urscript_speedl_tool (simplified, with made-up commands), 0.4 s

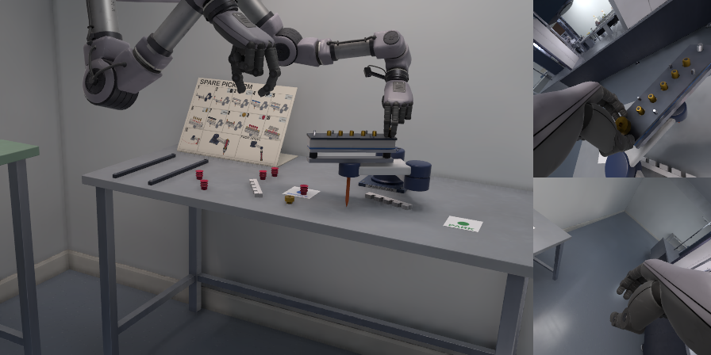R -20 156 1120, 1 100 0, 89 -1 -46, 32, tips 15 23 124, 23 71 125, 5 71 125, -11 40 66, -27 37 59. L 349 335 1648, 0 100 0, 11 0 99, 33, tips 15 -23 124, 23 -70 125, 5 -71 125, -11 -40 66, -27 -38 59. Base. Camera 564, 1 28 96, 100 -3 0

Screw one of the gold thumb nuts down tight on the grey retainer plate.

right: speedl(in_tool([0.000, 0.000, 0.000, 0.00, 0.00, 0.00]), a=5)
right: rq_move(169)
right: set_thumb([0.000, 0.000, 0.000])
right: set_index([0.000, 0.000, 0.000])
right: set_middle([0.000, 0.000, 0.000])
right: set_ring([0.000, 0.000, 0.000])
right: set_little([0.000, 0.000, 0.000])
left: speedl(in_tool([0.001, -0.003, 0.000, 0.00, 0.00, -0.80]), a=5)
left: rq_move(168)
left: set_thumb([0.000, 0.000, 0.000])
left: set_index([0.000, 0.000, 0.000])
left: set_middle([0.000, 0.000, 0.000])
left: set_ring([0.000, 0.000, 0.000])
left: set_little([0.000, 0.000, 0.000])
set_base([0.000, 0.000, 0.000])
